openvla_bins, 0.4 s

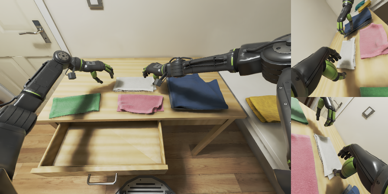R 25 -100 683, -15 40 90, -71 -68 19, 50, tips 15 14 124, 21 79 125, 4 80 125, -13 80 121, -27 82 110. L -224 -104 685, 24 50 83, -87 49 -4, 51, tips 15 -14 125, 21 -79 126, 4 -80 125, -13 -80 122, -27 -82 109. Base. Head 0 49. Camera 1345, 0 -66 -75

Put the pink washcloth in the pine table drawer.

107 149 128 129 137 106 133 128 128 128 128 128 128 128 128 128 128 128 128 128 128 128 128 128 128 128 128 128 135 128 128 128 128 128 128 128 128 128 128 128 128 128 128 128 128 128 128 128 128
